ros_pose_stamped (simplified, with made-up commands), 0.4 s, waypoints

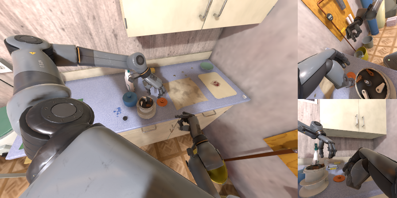R 403 19 140, 26 79 -55, 82 13 57, 0, tips 24 44 80, 23 47 124, 6 44 75, -13 40 67. L 459 198 171, -1 1 -100, -22 97 1, 44, tips 17 -17 124, 26 -77 125, 6 -77 124, -13 -40 67. Base. Head 30 54. Camera 112 37 644, 51 29 -81, 50 -87 0
right_pose: {position: {x: 0.4027, y: 0.0186, z: 0.1396}, orientation: {x: -0.477, y: -0.741, z: -0.458, w: 0.119}}
right_gripper: {position: 0.0000}
right_thumb: {thumb_x: 0.0237, thumb_y: 0.0439, thumb_z: 0.0805}
right_index: {index_x: 0.0235, index_y: 0.0472, index_z: 0.1238}
right_middle: {middle_x: 0.0056, middle_y: 0.0440, middle_z: 0.0751}
right_ring: {ring_x: -0.0131, ring_y: 0.0402, ring_z: 0.0670}
left_pose: {position: {x: 0.4586, y: 0.1977, z: 0.1714}, orientation: {x: 0.113, y: -0.994, z: -0.003, w: 0.004}}
left_gripper: {position: 0.0439}
left_thumb: {thumb_x: 0.0166, thumb_y: -0.0166, thumb_z: 0.1236}
left_index: {index_x: 0.0263, index_y: -0.0770, index_z: 0.1249}
left_middle: {middle_x: 0.0056, middle_y: -0.0770, middle_z: 0.1243}
left_ring: {ring_x: -0.0131, ring_y: -0.0402, ring_z: 0.0669}
base: {forward: 0.0000, left: 0.0000, turn_left: 0.000}
head: {pan: 0.523, tilt: 0.941}

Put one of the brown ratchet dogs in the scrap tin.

right_pose: {position: {x: 0.4035, y: 0.0183, z: 0.1392}, orientation: {x: -0.477, y: -0.741, z: -0.458, w: 0.119}}
right_thumb: {thumb_x: 0.0237, thumb_y: 0.0441, thumb_z: 0.0801}
right_index: {index_x: 0.0236, index_y: 0.0476, index_z: 0.1242}
right_middle: {middle_x: 0.0056, middle_y: 0.0433, middle_z: 0.0750}
right_ring: {ring_x: -0.0126, ring_y: 0.0397, ring_z: 0.0672}
left_pose: {position: {x: 0.4560, y: 0.1983, z: 0.1716}, orientation: {x: 0.149, y: -0.989, z: 0.001, w: 0.003}}
left_gripper: {position: 0.0434}
left_thumb: {thumb_x: 0.0166, thumb_y: -0.0163, thumb_z: 0.1236}
left_index: {index_x: 0.0258, index_y: -0.0763, index_z: 0.1250}
left_middle: {middle_x: 0.0056, middle_y: -0.0766, middle_z: 0.1242}
left_ring: {ring_x: -0.0133, ring_y: -0.0401, ring_z: 0.0664}
base: {forward: -0.0001, left: 0.0000, turn_left: 0.000}
